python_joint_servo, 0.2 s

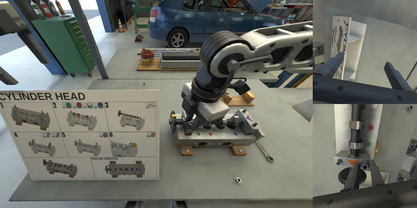R joints 110 40 -100 131 -76 82 -21, 302 -112 148, 0 0 -100, -94 -34 0, 22. L joints 129 67 -99 104 -68 112 -49, 370 330 298, 0 0 -100, 100 0 0, 95. Torso joints 378. Base. Head 0 47. Camera 120 0 431, 68 0 -73, 0 -100 0
right.servo_j([1.922, 0.696, -1.748, 2.287, -1.330, 1.436, -0.370])
right.gripper.move(0.022)
left.servo_j([2.249, 1.169, -1.731, 1.820, -1.182, 1.949, -0.860])
left.gripper.move(0.095)
torso.move(0.378)
base.move(0.000, 0.000, 0.000)
head.move(0.000, 0.820)

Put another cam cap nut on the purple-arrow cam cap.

right.servo_j([1.959, 0.739, -1.702, 2.296, -1.265, 1.465, -0.387])
right.gripper.move(0.030)
left.servo_j([2.250, 1.168, -1.731, 1.822, -1.181, 1.950, -0.858])
